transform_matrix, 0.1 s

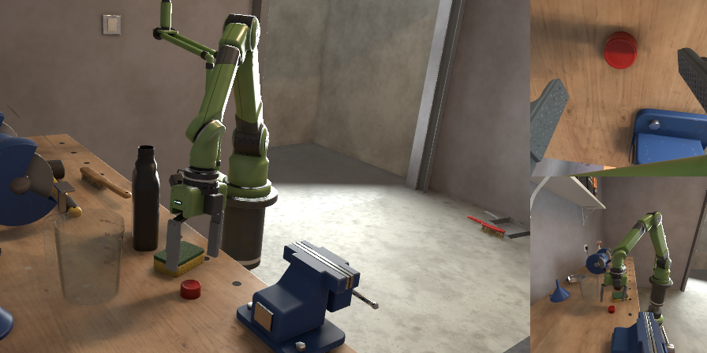R 328 285 78, 11 9 -99, -95 -30 -13, 104. Camera 796 1043 551, -60 -73 -32, -79 61 9
matrix: 0.307 -0.946 0.108 0.328 -0.950 -0.297 0.093 0.285 -0.056 -0.131 -0.990 0.078; gripper: 0.104

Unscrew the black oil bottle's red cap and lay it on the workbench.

matrix: 0.314 -0.928 0.201 0.317 -0.944 -0.283 0.167 0.275 -0.098 -0.242 -0.965 0.118
